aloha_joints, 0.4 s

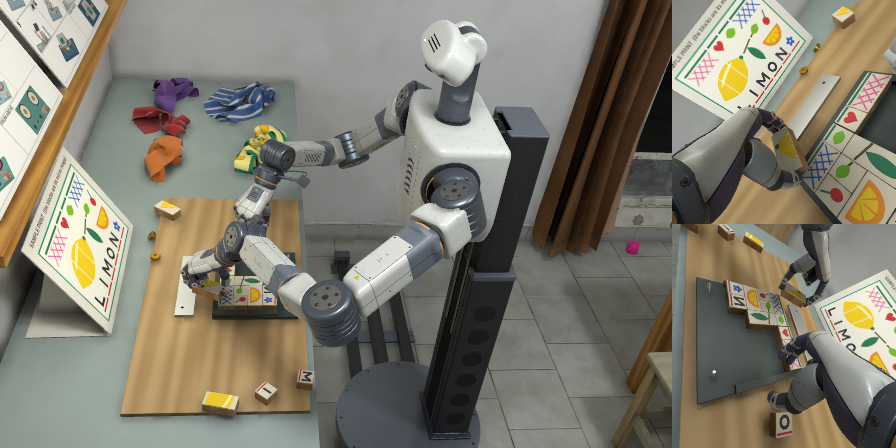R joints 25 35 -35 116 49 -75 -4, 480 -114 890, 0 -1 -100, 64 77 -1, 51, tips 15 13 124, 24 80 125, 7 80 125, -10 40 66, -21 39 59. L joints 69 37 -86 98 46 -56 46, 589 83 890, 0 0 -100, -90 43 0, 66, tips 15 -7 125, 23 -89 126, 6 -89 125, -11 -43 56, -22 -42 51. Torso joints 729. Base. Camera 471 1316 2029, -11 -79 -61, -99 8 7
[1.202, 0.638, -1.508, 1.716, 0.796, -0.970, 0.811, 0.69, 0.015, -0.007, 0.125, 0.023, -0.089, 0.126, 0.006, -0.089, 0.125, -0.011, -0.043, 0.056, -0.022, -0.042, 0.051, 0.441, 0.617, -0.608, 2.028, 0.847, -1.311, -0.063, 0.54, 0.015, 0.013, 0.124, 0.024, 0.080, 0.125, 0.007, 0.080, 0.125, -0.010, 0.040, 0.066, -0.021, 0.039, 0.059, 0.729, 0.000, 0.000, 0.000]

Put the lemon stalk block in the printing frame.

[1.086, 0.431, -1.510, 1.958, 0.466, -1.493, 1.413, 0.54, 0.016, -0.026, 0.124, 0.023, -0.081, 0.126, 0.006, -0.080, 0.124, -0.011, -0.044, 0.056, -0.022, -0.042, 0.051, 0.482, 0.755, -0.562, 1.779, 1.308, -1.278, -0.731, 0.54, 0.014, 0.013, 0.124, 0.024, 0.080, 0.125, 0.007, 0.080, 0.125, -0.010, 0.041, 0.066, -0.021, 0.039, 0.059, 0.729, 0.000, 0.000, 0.000]
